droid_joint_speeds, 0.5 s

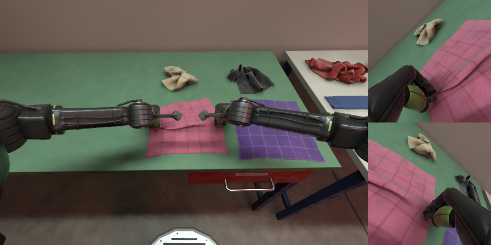R joints 70 39 -94 100 33 -61 75, 534 -135 838, 3 1 -100, 100 6 3, 0, tips 15 44 125, 22 52 126, 4 49 125, -13 51 122, -29 53 110. L joints 74 34 -101 100 32 -66 87, 528 112 836, 2 1 -100, -100 -3 -2, 1, tips 14 -33 125, 21 -49 125, 4 -48 126, -13 -47 122, -28 -48 109. Torso joints 440. Base. Head 0 52. Camera 99 0 1402, 62 0 -78, 0 -100 0

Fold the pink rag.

[0.07, 0.02, 0.02, 0.00, 0.16, 0.02, -0.15, 0.44, -0.002, -0.057, 0.001, 0.000, 0.046, -0.001, 0.001, 0.042, -0.002, 0.002, 0.037, -0.004, 0.006, 0.042, -0.003, 0.00, 0.00, 0.00, 0.00, 0.00, 0.00, 0.00, 1.00, 0.000, 0.000, 0.000, 0.000, 0.000, 0.000, 0.000, 0.000, 0.000, 0.000, 0.000, 0.000, 0.000, 0.000, 0.000, 0.000, 0.000, 0.000, 0.000, 0.00, 0.00]
